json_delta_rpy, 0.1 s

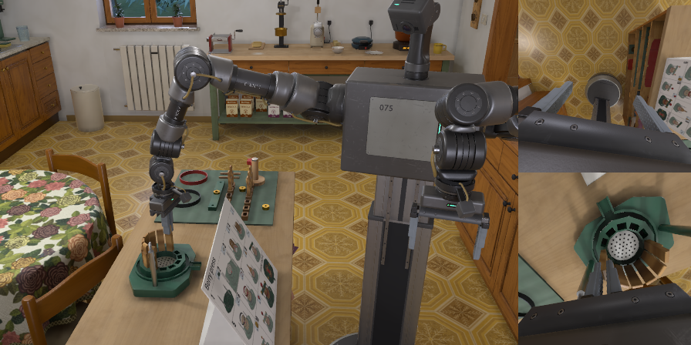R 296 -673 132, 0 0 -100, 100 2 0, 8. L 538 107 380, 0 0 -100, 0 -100 0, 110. Base. Camera 1434 46 932, -85 -31 -42, -33 94 -2

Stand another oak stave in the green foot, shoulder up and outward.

{"right": {"position": {"x": 0.0, "y": -0.1, "z": -3.7}, "grip": 0.00}}
